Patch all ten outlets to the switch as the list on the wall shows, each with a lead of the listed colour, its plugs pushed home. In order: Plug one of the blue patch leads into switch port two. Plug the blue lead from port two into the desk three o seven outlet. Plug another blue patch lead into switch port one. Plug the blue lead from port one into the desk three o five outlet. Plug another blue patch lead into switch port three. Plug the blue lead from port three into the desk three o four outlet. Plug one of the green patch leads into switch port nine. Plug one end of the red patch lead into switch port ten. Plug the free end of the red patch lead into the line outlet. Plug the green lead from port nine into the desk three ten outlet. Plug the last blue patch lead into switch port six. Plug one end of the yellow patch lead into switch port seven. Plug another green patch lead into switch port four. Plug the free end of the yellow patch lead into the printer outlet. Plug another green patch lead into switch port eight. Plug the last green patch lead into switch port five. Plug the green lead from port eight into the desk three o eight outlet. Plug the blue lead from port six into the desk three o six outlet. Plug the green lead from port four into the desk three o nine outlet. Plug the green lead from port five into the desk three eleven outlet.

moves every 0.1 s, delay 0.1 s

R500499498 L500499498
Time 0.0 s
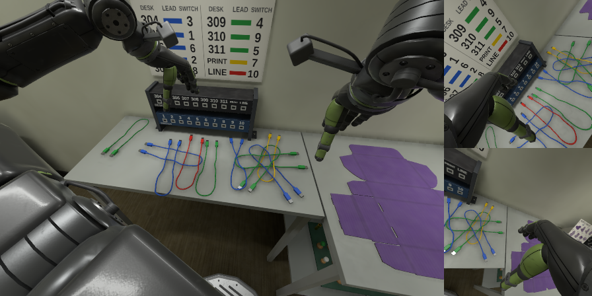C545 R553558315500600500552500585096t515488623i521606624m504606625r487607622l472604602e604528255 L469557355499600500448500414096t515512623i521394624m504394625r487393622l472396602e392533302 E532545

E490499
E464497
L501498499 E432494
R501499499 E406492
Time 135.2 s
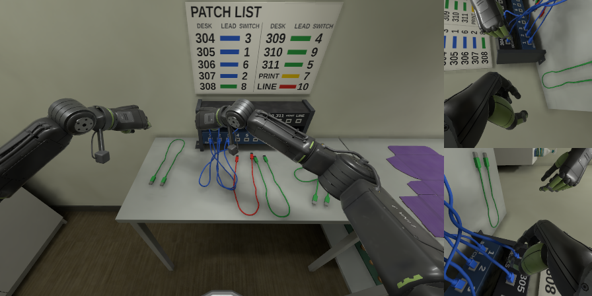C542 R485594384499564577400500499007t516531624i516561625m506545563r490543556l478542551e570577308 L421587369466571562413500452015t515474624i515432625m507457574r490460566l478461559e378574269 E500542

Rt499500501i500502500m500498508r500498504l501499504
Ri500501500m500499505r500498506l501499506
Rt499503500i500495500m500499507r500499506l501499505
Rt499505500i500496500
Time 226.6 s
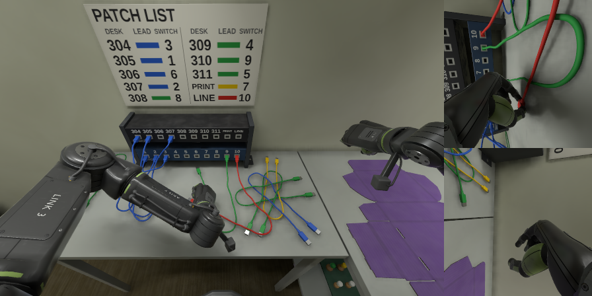C542 R603587347555571544437500578015t515526624i515568625m506544574r490540566l479539560e632567246 L473636328436571531457500410003t515466623i516439624m507456569r490460561l479460555e425569307 E500542

Lt500496499i500505499m500500497r500500497l500500498
Lt501495499i501506499m500500497l500500498
Lt501494498i501506498m500500497r500499497l500500498
Lt501493498i501507498m500500497l500499498
Lt501492498m500499498
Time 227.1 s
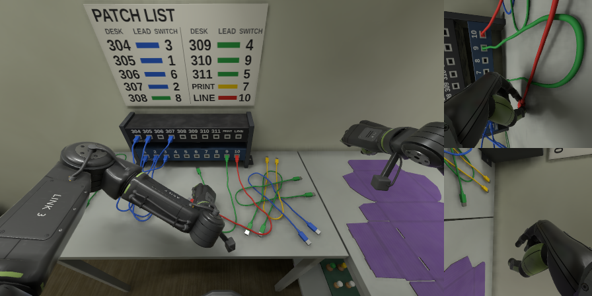C542 R603587347555571544437500578015t515526624i515568625m506544574r490540566l479539560e632567246 L473636328436571531456500410002t515465623i516440624m507456565r491459558l479460552e425569307 E500542

Li501507498r499499499
Li501508498m500499499l500499499
Lt500492498r499499499
Lt500491497i501509497r500498499
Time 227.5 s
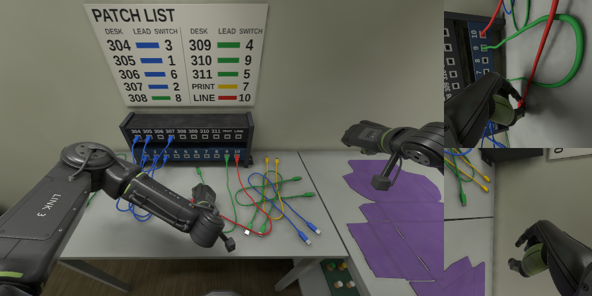C542 R603587347555571544437500578015t515526624i515568625m506544574r490540566l479539560e632567246 L473636328436571531456500410002t515465623i516441624m507455563r490458556l478458551e425569307 E500542

Lt501490497i502510497
hold
L501488498500501500500t501489497i502511497e501490502
L505468496500502500500e500480503
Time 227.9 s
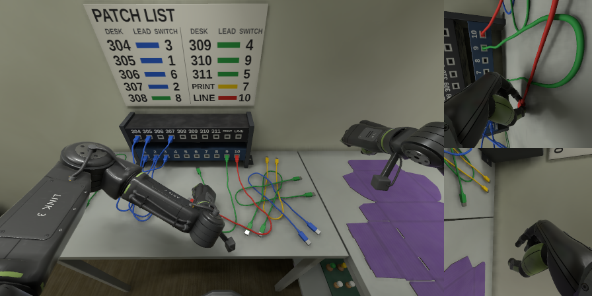C542 R603587347555571544437500578015t515526624i515568625m506544574r490540566l479539560e632567246 L473634328437571531456500410002t515465623i516441625m507455563r490457556l478458550e425567307 E500542

L510456496500505500500t501488496i501512496e500472503
L514454499500509500500t502487496i502513495e499469502
L517461505500513500500t502486496i502514495e496471500
L518471510500515500500e493476499
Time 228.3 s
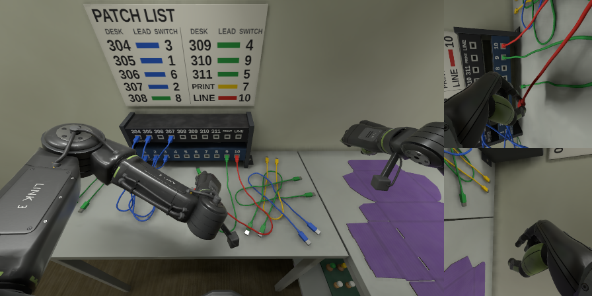C542 R603587347555571544437500578015t515526624i515568625m506544574r490540566l479539560e632567246 L480616328442571539444500417002t515465624i516441625m507455563r490457556l478458550e425555308 E500542

Re500501500 L518478513500517499500t501485495i502515495e491480497
L517482514500517499500t502484494i503516494
L517483513499517500500
L518482513499517500500t502484494i503517493
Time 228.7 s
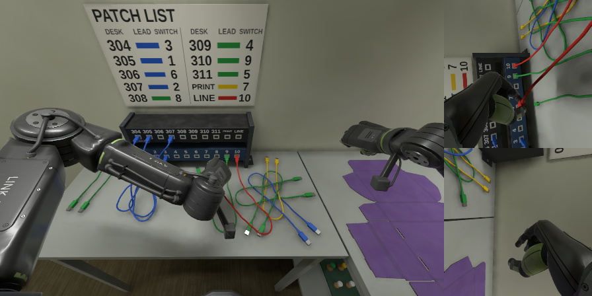C542 R603587347555571544437500578015t515526624i515568625m506544574r490540566l479539560e632567246 L488607335454571552425500434001t515464624i516441625m507455563r490457556l478458550e421547306 E500542

L518483514500518499500
L518483514500518499500
L517483514500517499500
L517483515500517499500
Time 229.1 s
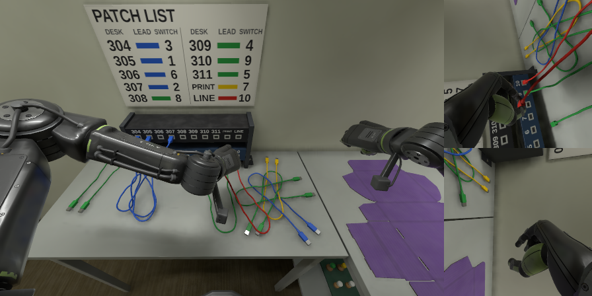C542 R603587347555571544437500578015t515526624i515568625m506544574r490540566l479539560e632567246 L497600343469572563410500456001t515464624i516441625m507455563r490457556l478458550e417542304 E500542

L517483515499518499500e496487495
L517483515499518499500
L517485515499517500500
L516487518499517500500
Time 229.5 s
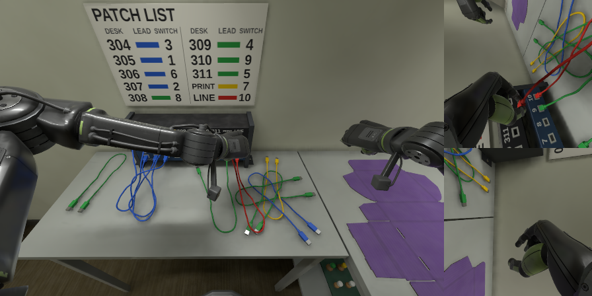C542 R603587347555571544437500578015t515526624i515568625m506544574r490540566l479539560e632567246 L506593350487573567402500482001t515464624i516441625m507455563r490457556l478458550e416536303 E500542

L512493521500514499500
L505503523500509499500
L500507517500505499500
L498503507
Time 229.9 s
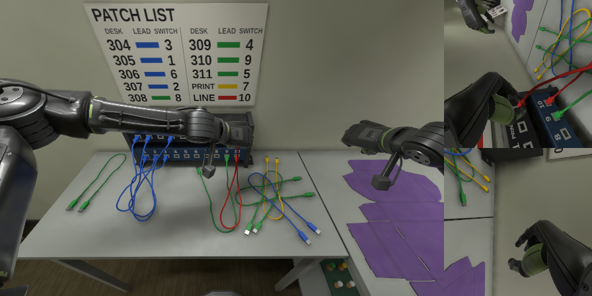C542 R603587347555571544437500578015t515526624i515568625m506544574r490540566l479539560e632567246 L510593360498573568400500497001t515464624i516441625m507455563r490457556l478458550e418535303 E500542

hold
L499499498
hold
hold
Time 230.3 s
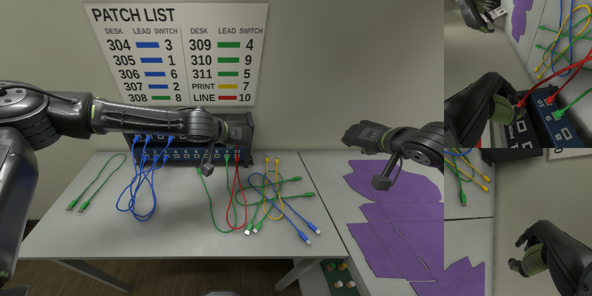C542 R603587347555570544437500578015t515526624i515568625m506544574r490540566l479539560e632567246 L509593360498573568400501497001t515464624i516441625m507455563r490457556l478458550e418535303 E500542

hold
hold
hold
hold
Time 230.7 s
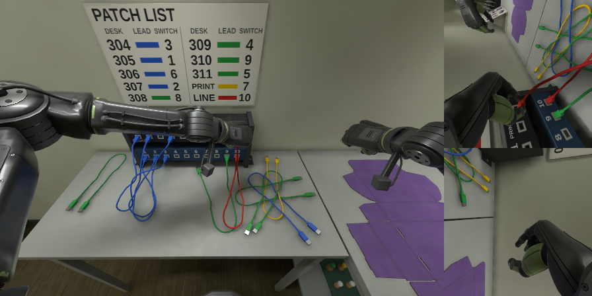C542 R603587347555571544437500578015t515526624i515568625m506544574r490540566l479539560e632567246 L509593360498573568400501497001t515464624i516441625m507455563r490457556l478458550e418535303 E500542

hold
hold
hold
hold
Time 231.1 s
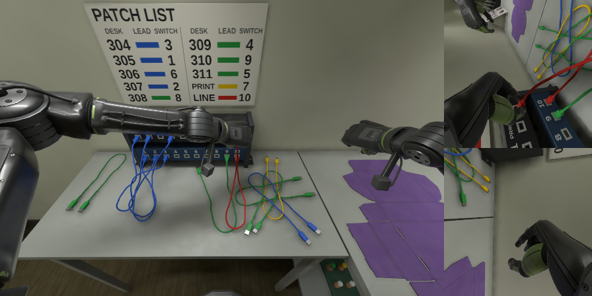C542 R603587347555571544437500578015t515526624i515568625m506544574r490540566l479539560e632567246 L509593360498573568400501497001t515464624i516441625m507455563r490457556l478458550e418535303 E500542

hold
hold
hold
hold
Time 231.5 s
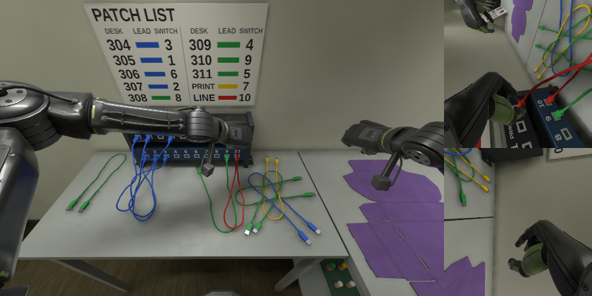C542 R603587347555571544437500578015t515526624i515568625m506544574r490540566l479539560e632567246 L509593360498573568400501497001t515464624i516441625m507455563r490457556l478458550e418535303 E500542

hold
hold
hold
hold
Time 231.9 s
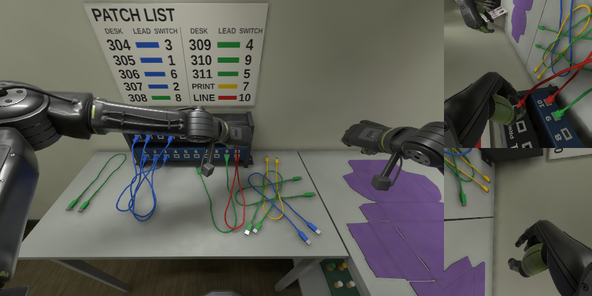C542 R603587347555571544437500578015t515526624i515568625m506544574r490540566l479539560e632567246 L509593360498573568400501497001t515464624i516441625m507455563r490457556l478458550e418535303 E500542

L502498502500500499500
L505497504500500498500i503515494
L505497504
L502498504500500499500t502485495
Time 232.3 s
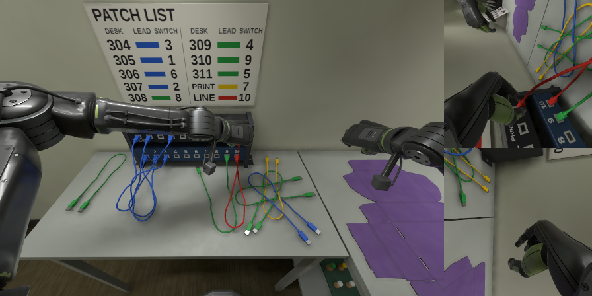C542 R603587347555571544437500578015t515526624i515568625m506544574r490540566l479539560e632567246 L511592362500573568400502497001t515464624i517441625m507455563r490457556l478458550e420536304 E500542

L500499504
L499499504t502486495i501514495
L499499504
L499499505
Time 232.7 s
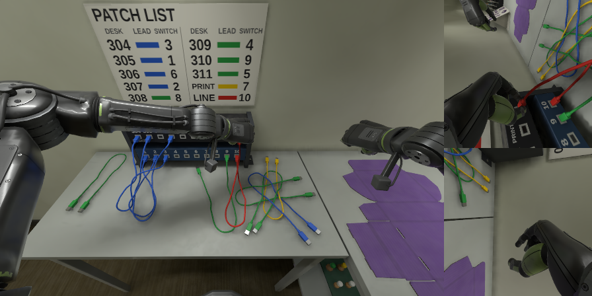C542 R603587347555570544437500578015t515526624i515568625m506544574r490540566l479539560e632567247 L512592364500573568400503497002t516465624i516441625m507455563r490457556l478458550e420536304 E500542

hold
L498499504
Lt499486495
hold
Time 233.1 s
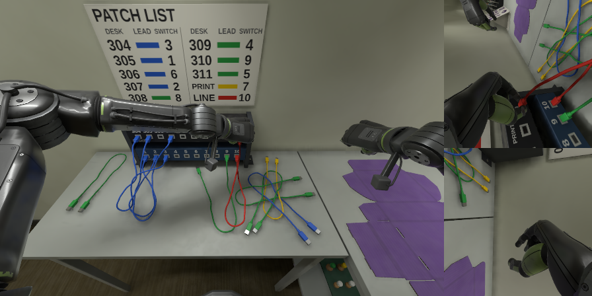C542 R603587347555571544437500578015t515526624i515568625m506544574r490540566l479539560e631568247 L512592364500573568400503498002t518464624i516441625m507455563r490457556l478458550e421536304 E500542

hold
hold
hold
Lt498487496
